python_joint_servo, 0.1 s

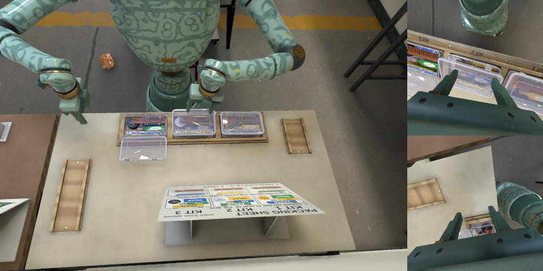R joints 58 61 -58 121 115 -120 5, 395 -290 131, 0 -1 -100, -100 0 0, 60. L joints 63 40 -73 122 103 -108 111, 370 112 96, 0 -18 -98, 1 98 -18, 76. Torso joints 354. Base. Camera 871 47 883, -44 8 -89, 6 100 6
right.servo_j([1.015, 1.072, -1.005, 2.115, 2.011, -2.100, 0.081])
right.gripper.move(0.060)
left.servo_j([1.093, 0.698, -1.267, 2.133, 1.791, -1.879, 1.929])
left.gripper.move(0.076)
torso.move(0.354)
base.move(0.000, 0.000, 0.000)

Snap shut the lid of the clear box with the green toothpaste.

right.servo_j([1.016, 1.072, -1.005, 2.117, 2.011, -2.100, 0.083])
left.servo_j([1.152, 0.544, -1.438, 2.064, 1.781, -2.016, 2.133])
